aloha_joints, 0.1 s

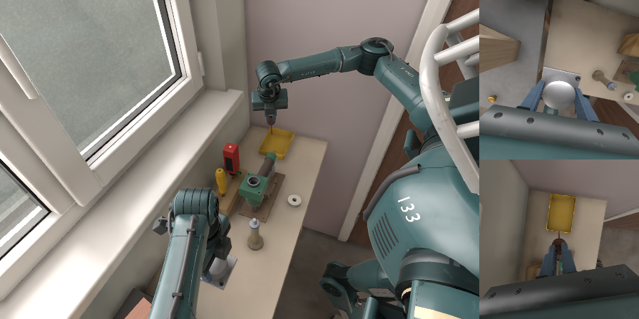R joints 100 48 -101 91 -101 95 -76, 526 -333 244, 10 -33 -94, -89 -45 6, 11. L joints 105 50 -102 114 99 -86 69, 411 197 246, -1 0 -100, 10 -99 0, 55. Torso joints 385. Base. Camera 203 372 817, 39 -59 -71, -87 -50 -7
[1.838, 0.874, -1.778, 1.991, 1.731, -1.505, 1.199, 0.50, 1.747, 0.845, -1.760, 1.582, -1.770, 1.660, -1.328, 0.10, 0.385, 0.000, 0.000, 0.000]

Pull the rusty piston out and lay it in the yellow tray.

[1.838, 0.873, -1.778, 1.991, 1.731, -1.505, 1.199, 0.43, 1.692, 0.868, -1.800, 1.516, -1.862, 1.606, -1.265, 0.00, 0.385, 0.000, 0.000, 0.000]
